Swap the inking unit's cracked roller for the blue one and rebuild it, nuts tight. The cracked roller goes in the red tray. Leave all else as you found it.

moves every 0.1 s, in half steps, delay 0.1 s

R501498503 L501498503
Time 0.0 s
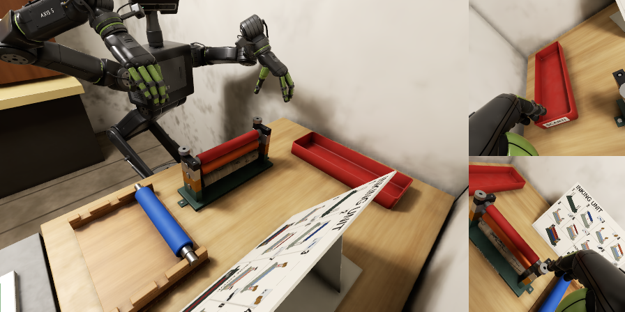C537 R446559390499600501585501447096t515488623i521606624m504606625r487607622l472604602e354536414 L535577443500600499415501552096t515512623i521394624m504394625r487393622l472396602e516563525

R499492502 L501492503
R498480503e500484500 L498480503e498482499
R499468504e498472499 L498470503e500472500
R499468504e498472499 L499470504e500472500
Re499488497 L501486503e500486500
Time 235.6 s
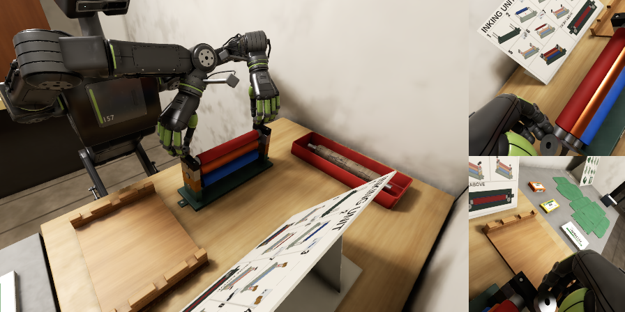C537 R471587368500600499446499416018t505532622i519565625m503566625r487560621l473562609e415531360 L521584413500600500470500595036t515479625i521428625m504428625r487427622l473425609e506554509

R493498499t521534484i501479493m501488496
Rt520531486i502481493m501490496
Rt518528489i499482494m500491497
Rt516526489i498483494m501493497
R499500494502502499500t516528488i498481493
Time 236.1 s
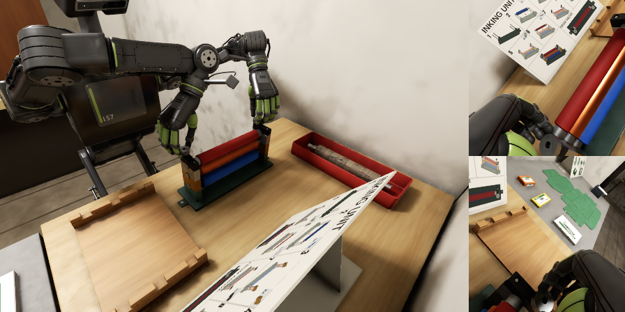C537 R470587368499600499444499417019t511531623i522566626m503564624r487560621l473562609e415531361 L520584413500600500470500595036t515479625i521428625m504428625r487427622l473425609e506554509

Rt516530487i498480493m501492497
Rt517538481i498476490m501490496 L499500498
Rt517542476i498473488m501489495
hold
R500498496t518543475i498472488m500488495
Rt518544474i499471488
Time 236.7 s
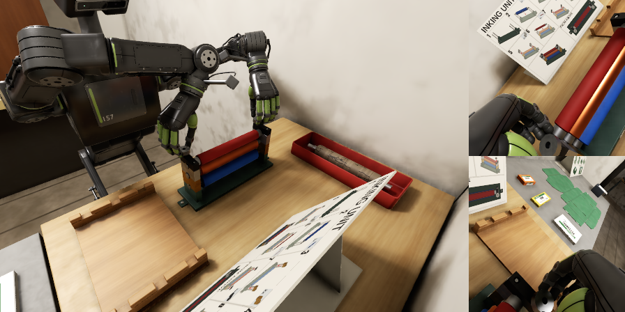C537 R470587368500600500443500418019t511531623i521566625m504564624r487560621l473562609e415531360 L520585413500600500470500595036t515479625i521428625m504428625r487427622l473425609e506554509

Rt510524491i497485495m501494498
Rt499499500i498499500m501503501
Rt499497500i500501500m501505501r500502500l500502500
Rt500496500i499503500m501506501r500505500l500505500
Rt502493500i499506499m500507500r500510500l500510500
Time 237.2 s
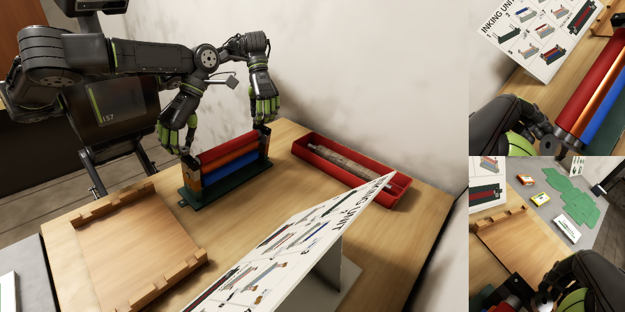C537 R470587368499600500443499418022t509529623i522568626m503565624r487561621l473563609e416531361 L520584413500600500470500595036t515479625i521428625m504428625r487427622l473425609e506554509

Rt505493500m500506500l500509500
Rt505495501i500501500m500502500
Rt503499501i500498500r500502500
R496498500500490500500t501501501
R496498500500476500500e494502489
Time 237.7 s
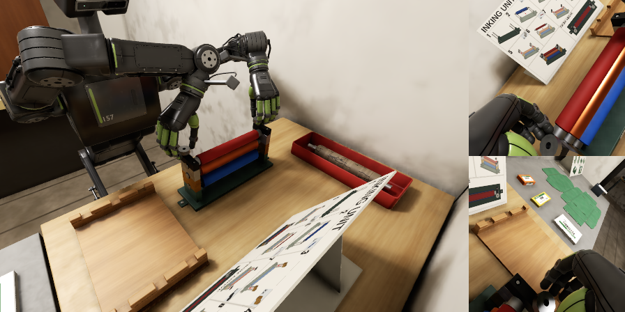C537 R471587368500600500443500418035t514521624i521571625m504571625r487571621l473573609e415531360 L521585413500600500470500595036t515479625i521428625m504428625r487427622l473425609e506554509

R496498502500450500500
R496498502500416500500m500500501
R496496502500394500500
R494496501500388500500e434484443
R494496501500408500500t500505500i500490500m500495500r500495500l500490500
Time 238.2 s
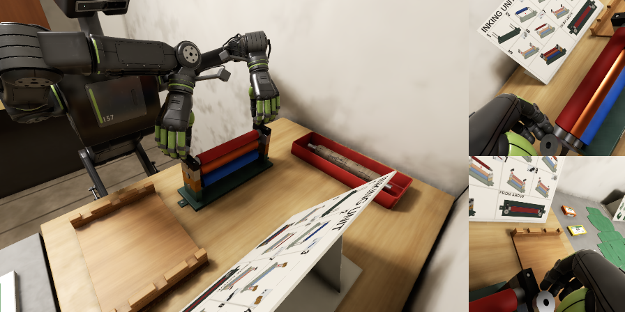C537 R471587368499600500508500400034t515522624i521571625m504571626r487571621l473574609e404528349 L521585413500600500470500595036t515479625i521428625m504428625r487427622l473425609e506555509

R496496502499446498500m500494500
Rt500505500i500495500m500494500r500495500l500495500
R499500503500504500500t500505500i500502500m500495500r500495500l500498500
R496500502501536502500t502512497i500492498m500497499r500493500l500496500
R498500501502578499500t505534486i499478493m501491496e549494551
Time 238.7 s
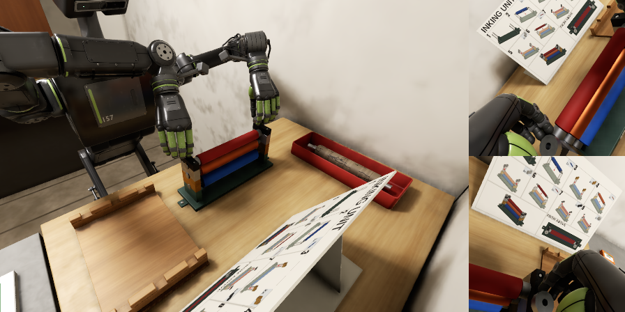C537 R470587368500600499539499408024t514527625i521567626m504565626r487565621l473565610e399528345 L521585413500600500470500595036t515479625i521428625m504428625r487427622l473425609e506555509

R500500500500596500500t509550470i498467485m501485492e563514552
R499500498500588500500t513553465i498466483m501481491e559532536
R494500497500572500500t513551466i497466483m501477489r500498500l500498500
R491498496500554500500t516548470i496468485
R489498497501542502500t518543475i496472488m500478491e519502526
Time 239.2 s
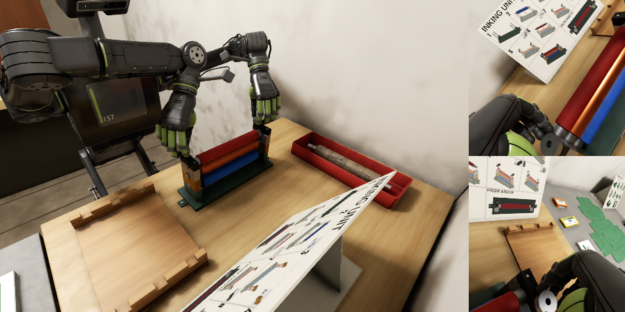C537 R472587368500600500469500405017t506533622i524562625m505568626r487559621l473560610e412532355 L521585413500600500470500595036t515479625i521428625m504428625r487427622l473425609e506555509

R488498500501538502500t521538480i496478490m498483493e515492531
R489498501501530502500t523533485i496483493m498485494e512492525
Rt525526490i497487495m500488496
Rt512518495i500490497m501491497
Rt508511498i499495498m501493498
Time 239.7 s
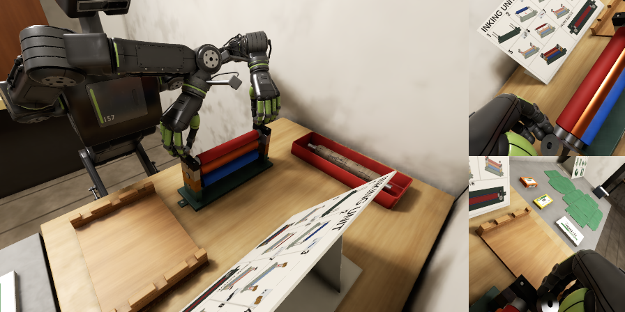C537 R472587367500600499444499417019t507530623i522561625m503567626r487558621l473559610e415531361 L521585413500600500470500595036t515479625i521428625m504428625r487427622l473425609e506554509

R489498504501502502500t505509498i498495498m501494498
Rt503505499i498498499m500497499 L497492499i500499500m500499500r500499500l500499500
Rt500501500i499500500m499500500 L496484500
Rt501497500i500503500m500504500r500504500l500504500 L496474502t500501499i500498500m500498500r500499500l500498500
R492498502t500497500i500502500m500505500r500505500l500505500 L497466504500498500500i500499500
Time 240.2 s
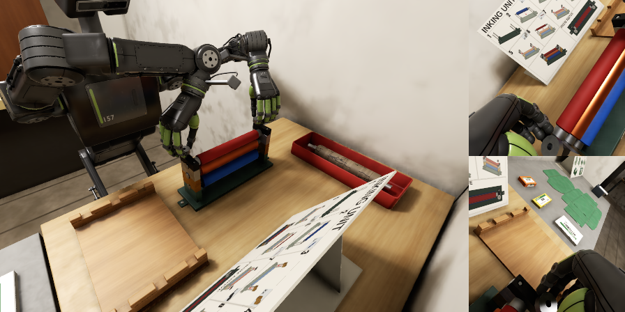C537 R471587368499600499443499418022t508528624i523564626m503567626r487558621l473559610e415531361 L521584413500600500470500595037t515479625i521427625m504427625r487426622l473425609e506554509

R497500499 L500464504500496500500t500502500i500498500m500498500r500498500l500498500
Rt502495500i499504500m500503500r500509500l500510500 L503464510500490500500t500502500
Rt504494500i499508499m500503499r500511500l500510500 L504464516500486500500t500503500i500497500m500497500r500497500l500497500
Rt505496500i499506499m500501499l500509500 L503464519500484500500i500498500l500498500
R496484500t504497501i499504500m501501500r500506500l500506500 L503468521502482499500t500503500i500498500m500497500r500497500l500497500
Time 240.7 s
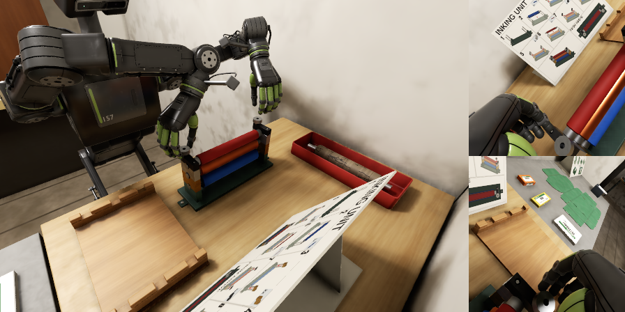C537 R471587368499600500443499418034t510522624i522570625m503573626r487569621l473571610e415531361 L521575415500600499464500593042t515482624i521424625m504424625r487424622l473422609e505552509

R496464500t503499501e491476516 L504468523502480499500
R487448498500492500500t502497500i499503500m500503500r500504500l500504499e479462516 L504470523500480500500t500503500i500498500m500498500r500497500l500498500
R476442497500480500500 L505470522500480500500i500498500
R465442494500472500500t501496500i500504500m500504500r500504500l499504500 L504470520500480500500t500503500i500497500m500498500r500498500l500498500
R459444493500468500500m500503500 L502468520501480497500t500502500
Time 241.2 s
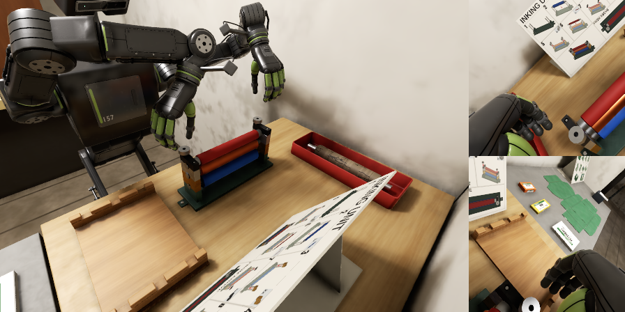C537 R469578368499600500449499414043t514518624i521575625m504576625r487576621l473578609e411525362 L523567422499600500448500585049t515486624i521421625m504421625r487420622l473419609e504551510

R457448492500466500500t500495500i500505500m500505500r500504500l500504500e441458485 L502472520502482499500t500502500i500498500m500498500r500498500l500497500
R458450494500466500500r500503500e434448496 L503474519500484500500l500498500
R463454495500470500500t500497500i500503500m500503500r500503500l500503500e436448508 L503480514500488500500i500498500m500498500
R471464498500476500500i500502500e448458513 L501484511500492500500i500499500
R480478497500484500500e466474509 L498490505502496499500
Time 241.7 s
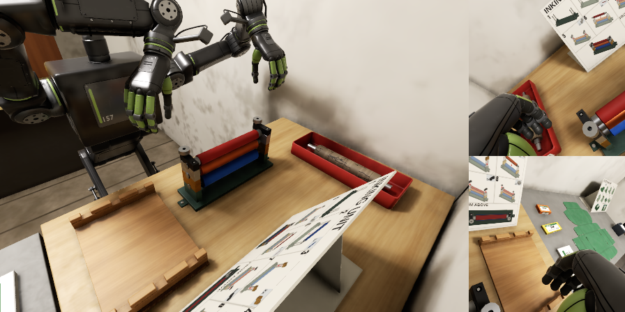C537 R459565366499600499476499403054t515512624i521581625m504582625r487581621l473584609e395512359 L525560426500600499435500576054t515488624i521418625m504418625r487418622l473415609e503549511

Re487490505
L499498498
L499500498500500500500
hold
hold
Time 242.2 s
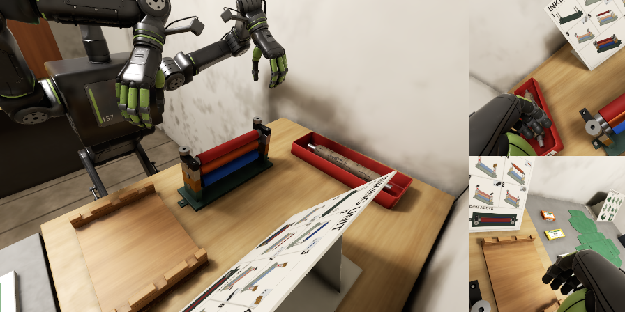C537 R457562365499600500483499401056t515512624i521582625m504582625r487582621l472585609e390509360 L525560427500600500434500575055t515488624i521418625m504418625r487418622l473415609e503549511

hold
L496496500
hold
hold
hold
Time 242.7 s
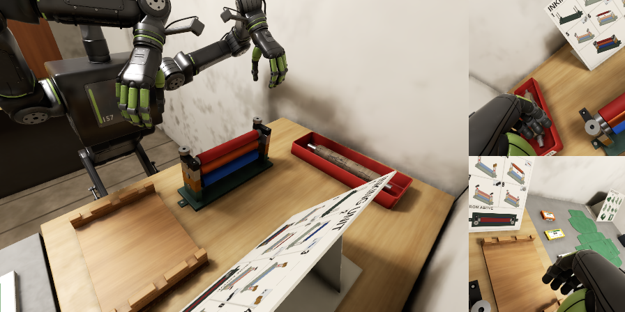C537 R456562365499600499483499401056t515512624i521582625m504582625r487582621l472585609e390509360 L525559427500600500434500575055t515488624i521418625m504418625r487418622l473415609e503549511

hold
hold
hold
hold
hold
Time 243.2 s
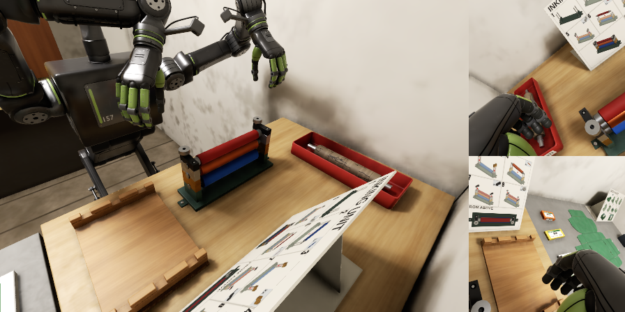C537 R456562365499600499483499401056t515512624i521582625m504582625r487582621l472585609e390509360 L525559427500600500434500575055t515488624i521418625m504418625r487418622l473415609e503549511

done
